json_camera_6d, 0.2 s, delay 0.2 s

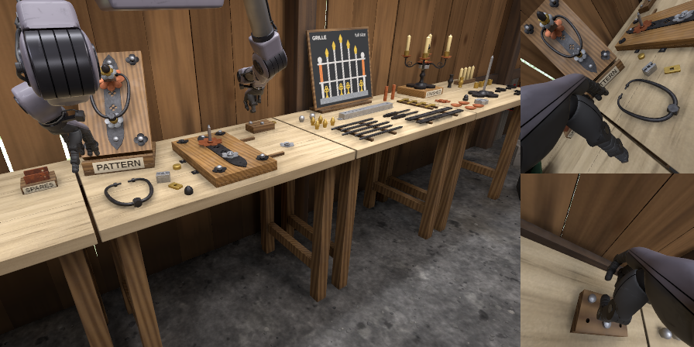R -46 -290 1575, 0 88 48, -29 -46 84, 15, tips 15 26 108, 23 67 110, 5 44 74, -11 40 66, -27 38 59. L -484 -38 922, 3 90 43, 6 43 -90, 96, tips 15 12 123, 26 -105 124, 5 -106 125, -16 -106 122, -40 -102 103. Base. Camera 1323, -3 -90 -43
{"right": {"position": [-0.046, -0.290, 1.575], "rotation": [-0.956, 0.136, -0.261, -0.294, -0.456, 0.840], "gripper": 0.015, "thumb": [0.015, 0.026, 0.108], "index": [0.023, 0.067, 0.110], "middle": [0.005, 0.044, 0.074], "ring": [-0.011, 0.040, 0.066], "little": [-0.027, 0.038, 0.059]}, "left": {"position": [-0.484, -0.038, 0.922], "rotation": [0.998, -0.047, 0.040, 0.056, 0.428, -0.902], "gripper": 0.096, "thumb": [0.015, 0.012, 0.123], "index": [0.026, -0.105, 0.124], "middle": [0.005, -0.106, 0.125], "ring": [-0.016, -0.106, 0.122], "little": [-0.040, -0.102, 0.103]}, "base": [0.000, 0.000, 0.000]}

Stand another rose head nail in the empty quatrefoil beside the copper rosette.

{"right": {"position": [-0.044, -0.257, 1.590], "rotation": [-0.956, 0.137, -0.260, -0.294, -0.457, 0.840], "gripper": 0.015, "thumb": [0.015, 0.025, 0.108], "index": [0.022, 0.067, 0.110], "middle": [0.005, 0.044, 0.074], "ring": [-0.011, 0.040, 0.066], "little": [-0.027, 0.038, 0.059]}, "left": {"position": [-0.484, -0.038, 0.923], "rotation": [0.998, -0.047, 0.040, 0.056, 0.429, -0.902], "gripper": 0.096, "thumb": [0.015, 0.012, 0.123], "index": [0.026, -0.105, 0.124], "middle": [0.005, -0.106, 0.125], "ring": [-0.016, -0.106, 0.122], "little": [-0.040, -0.102, 0.103]}, "base": [0.000, 0.000, 0.000]}
